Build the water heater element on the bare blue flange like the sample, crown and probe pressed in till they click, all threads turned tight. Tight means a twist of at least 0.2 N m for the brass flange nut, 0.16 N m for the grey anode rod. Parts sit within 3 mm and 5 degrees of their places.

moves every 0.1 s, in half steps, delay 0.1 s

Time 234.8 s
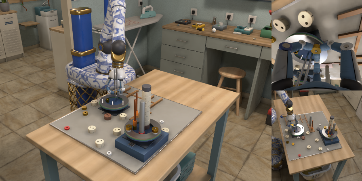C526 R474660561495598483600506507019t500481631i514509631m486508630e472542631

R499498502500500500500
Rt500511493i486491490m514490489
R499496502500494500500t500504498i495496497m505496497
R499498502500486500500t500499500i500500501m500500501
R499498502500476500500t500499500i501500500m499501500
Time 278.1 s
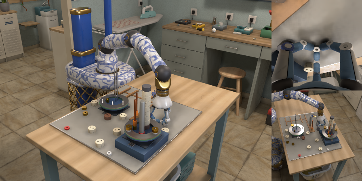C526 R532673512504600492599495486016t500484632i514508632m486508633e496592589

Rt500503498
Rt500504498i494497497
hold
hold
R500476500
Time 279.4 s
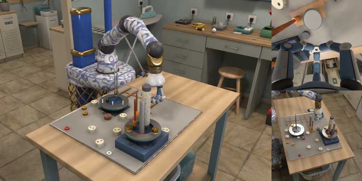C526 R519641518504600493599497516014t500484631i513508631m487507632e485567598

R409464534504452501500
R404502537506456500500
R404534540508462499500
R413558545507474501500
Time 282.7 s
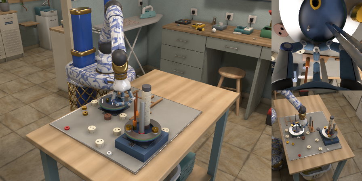C526 R484661537507600501583493556016t500482632i514507632m486507633e469556604

R500470500t500498500i502501500m498501500
R500442500t500497500i503502500m497501500
R505418504502500501500t500496500i505503500m495503500
R511408512500500503500i504503500m495503500
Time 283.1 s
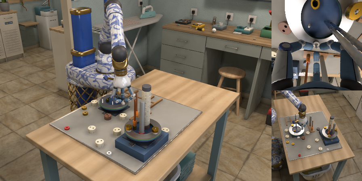C526 R484652537507600501583493556022t500479632i516508632m484508633e468552608

R533420533499500504500m497503500
R559440557499500507500i501502501
R583464572
R593480573500500506500
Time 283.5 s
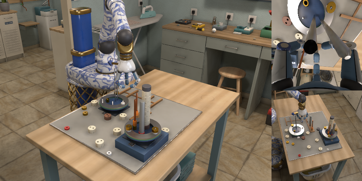C526 R494637546503600500583497556030t500477632i520511632m480511633e470546620

R582490561
R561494546
R533498525
hold
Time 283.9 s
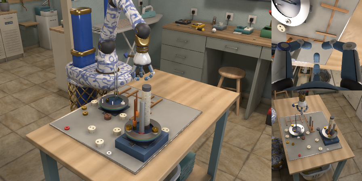C526 R510635558501600500583499556030t500477632i520512633m480511633e473544625

hold
hold
hold
B500497500
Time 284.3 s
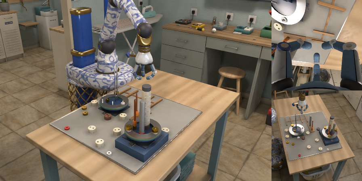C526 R510635558502600501583498556030t500477632i520512633m480511633e473544625

B499492500
B499486500
B498480500
B498474500
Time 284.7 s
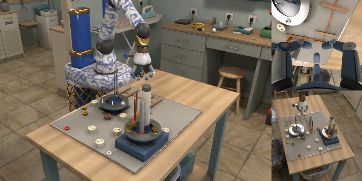C526 R506635554502600501583498556030t500477632i520512633m480511633e469544621

B497469500
B497464500
B497460500
B496456501
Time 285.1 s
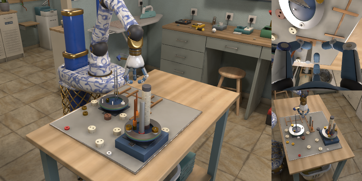C526 R496635543502600501583498556030t500477632i520512633m480511633e458544609

B496452501
B496449500
B496446500
B495445500
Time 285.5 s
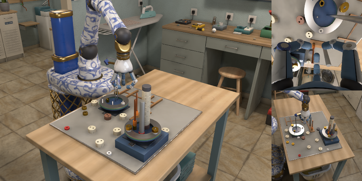C526 R481635526502600501583498556030t500477632i520512633m480511633e444544593

B495444500
B495443500
B495443501
B495443501
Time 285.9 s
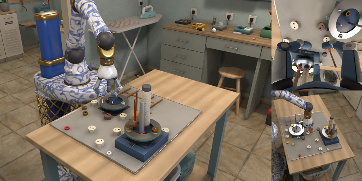C526 R464635508502600501583498556030t500477632i520512633m480511633e427544575

B495445500
B496447500
B496449500
B496452500
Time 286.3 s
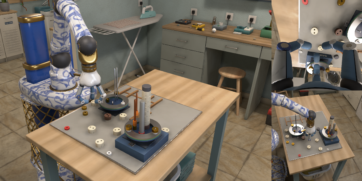C526 R450635492502600501583498556030t500477632i520512633m480511633e415544561

B496456500
R502498501 B496460500
B497465500
B498469501
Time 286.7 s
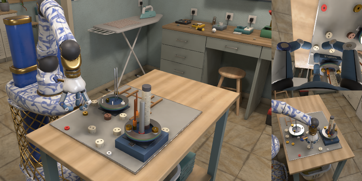C526 R436635477502600501583498556030t500477632i520512633m480511633e399544544

B498474501
B498480500
B499486500
B499492500
